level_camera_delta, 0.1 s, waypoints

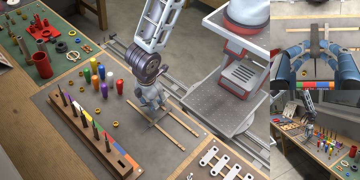R 61 698 511, 15 98 15, 69 0 -72, 20, tips 18 -18 146, 18 18 147, -18 20 147, -18 -20 147. Camera 786, 0 78 63, 100 0 0

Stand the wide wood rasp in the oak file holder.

R532474529475500528501t500500500i500500500m500494498r500507498
